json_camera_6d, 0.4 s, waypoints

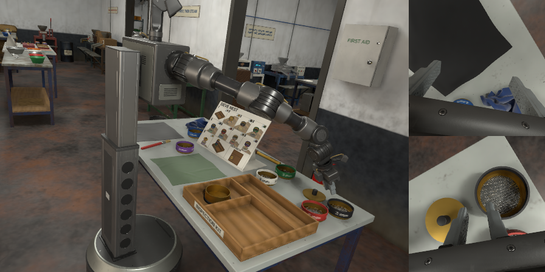R 537 228 1234, 38 82 44, 26 36 -90, 29. L -295 -254 1941, -12 94 33, 38 -27 88, 110. Base. Camera 654, 12 -93 -34
{"right": {"position": [0.537, 0.228, 1.234], "rotation": [0.888, -0.454, 0.078, 0.261, 0.357, -0.897], "gripper": 0.029}, "left": {"position": [-0.295, -0.254, 1.941], "rotation": [-0.917, -0.230, 0.328, 0.383, -0.266, 0.885], "gripper": 0.110}, "base": [0.000, 0.000, 0.000]}

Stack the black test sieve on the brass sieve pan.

{"right": {"position": [0.560, 0.281, 1.266], "rotation": [0.888, -0.454, 0.078, 0.262, 0.357, -0.897], "gripper": 0.029}, "left": {"position": [-0.294, -0.254, 1.942], "rotation": [-0.916, -0.230, 0.327, 0.383, -0.266, 0.885], "gripper": 0.110}, "base": [0.000, 0.000, 0.000]}
